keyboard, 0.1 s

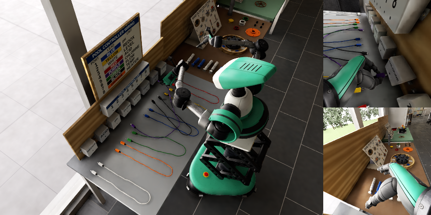R 288 1089 1437, -60 71 36, 52 0 85, 96, tips 15 -12 123, 21 106 124, 4 106 125, -13 107 122, -28 104 102. L -8 1280 1231, -48 75 45, 50 -20 85, 2, tips 16 -34 124, 17 -58 125, 6 -45 63, -10 -42 56, -22 -42 51. Base. Camera 1353, 0 79 61, 100 0 0

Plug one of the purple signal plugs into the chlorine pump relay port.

L> a1 x2
